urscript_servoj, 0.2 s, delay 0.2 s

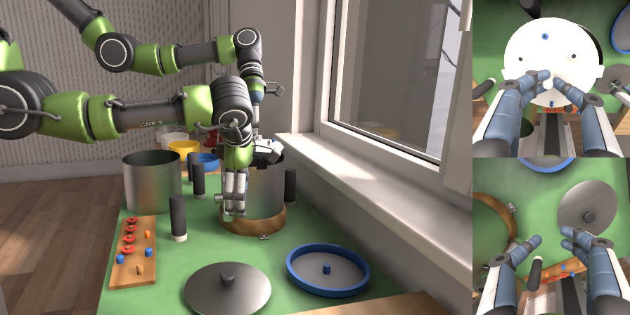R joints 4 14 81 38 -81 108, 584 -191 140, 0 0 -100, -40 -92 0, 29, tips 0 -24 145, 12 22 147, -12 22 146. L joints -13 37 62 39 -91 102, 662 18 237, 0 0 -100, -8 -100 0, 3, tips 0 9 144, 12 -10 145, -12 -11 146. Torso joints 706. Base. Camera 450 -850 452, 18 94 -29, 98 -19 -1
servoj([0.0740, 0.2490, 1.4063, 0.6621, -1.4190, 1.8860]) # right
rq_move(197) # right
set_thumb([0.000, -0.024, 0.145]) # right
set_index([0.012, 0.022, 0.147]) # right
set_middle([-0.012, 0.022, 0.146]) # right
servoj([-0.2231, 0.6419, 1.0754, 0.6866, -1.5894, 1.7771]) # left
rq_move(249) # left
set_thumb([0.000, 0.009, 0.144]) # left
set_index([0.012, -0.010, 0.145]) # left
set_middle([-0.012, -0.011, 0.146]) # left
set_torso([0.706])
set_base([0.000, 0.000, 0.0000])

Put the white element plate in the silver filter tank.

servoj([0.0738, 0.2483, 1.4071, 0.6622, -1.4189, 1.8861]) # right
set_thumb([0.000, -0.023, 0.145]) # right
servoj([-0.2844, 0.6876, 0.9949, 0.6259, -1.5845, 1.7563]) # left
rq_move(255) # left
set_thumb([0.000, -0.007, 0.136]) # left
set_index([0.012, 0.003, 0.140]) # left
set_middle([-0.012, 0.005, 0.139]) # left
